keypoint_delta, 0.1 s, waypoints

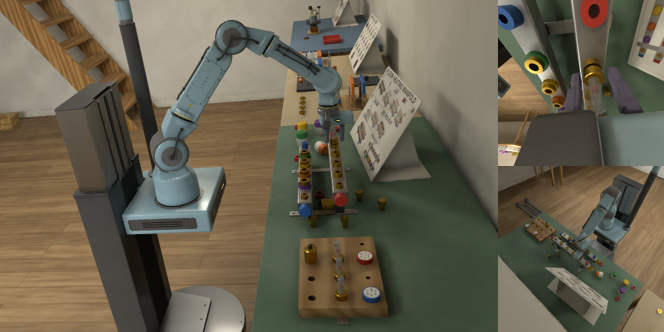R 194 632 1430, -1 100 1, 100 1 1, 37. Base. Camera 1591, -5 44 90, 99 11 0

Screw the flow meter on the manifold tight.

R500500498502500492501499507
